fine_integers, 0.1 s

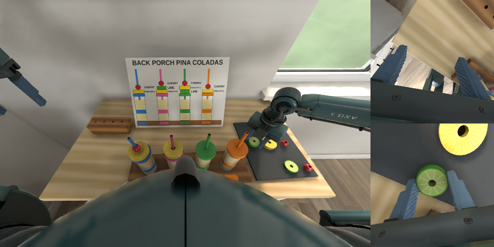R 380 -285 39, 0 -1 -100, -70 -71 1, 43. L 339 412 269, -1 0 -100, 42 -91 0, 71. Base. Head 0 50. Camera 106 0 474, 64 0 -77, 0 -100 0
38027,-28514,3861,28987,-11915,-23,4337,33859,41217,26884,-30643,-6777,101,7147,0,0,0,16,8715

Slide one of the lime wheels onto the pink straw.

38337,-27232,8064,29267,-11231,11,3692,33854,41227,26883,-30645,-6778,101,7147,-8,-4,0,10,8709
